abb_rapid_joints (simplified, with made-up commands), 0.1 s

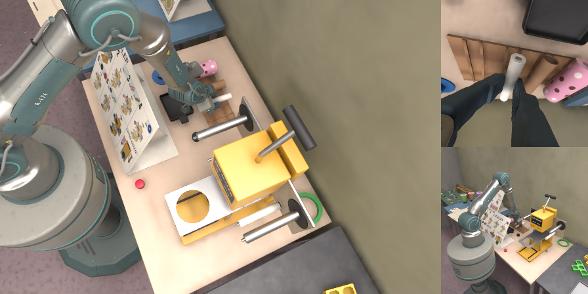R joints 6 48 116 -33 -18 45, 632 -20 819, 53 12 -84, 20 95 26, 19. Torso joints 210. Base. Camera 265 -456 1763, 27 26 -93, 80 -59 7
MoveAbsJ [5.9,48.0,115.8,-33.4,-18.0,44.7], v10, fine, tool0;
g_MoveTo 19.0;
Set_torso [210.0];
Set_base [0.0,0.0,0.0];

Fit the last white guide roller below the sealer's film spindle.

MoveAbsJ [6.1,47.4,116.2,-33.8,-18.0,44.9], v30, fine, tool0;
g_MoveTo 14.0;
Set_base [0.0,-0.1,0.0];
